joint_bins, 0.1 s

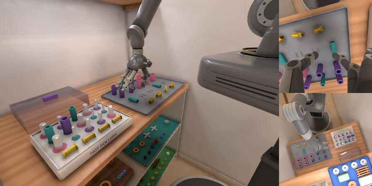R joints -4 41 16 111 -29 36 -73, 540 149 98, -1 1 -100, -13 99 1, 44, tips 0 -35 175, 30 124 158, 0 32 178, -30 125 157. Torso joints 861. Base. Camera -97 494 392, 79 -44 -43, -49 -87 -2

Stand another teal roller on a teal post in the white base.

135 126 124 136 124 107 126 74 128 128 128 128 128 128 128 128 128 128 128 128 128 128 128 128
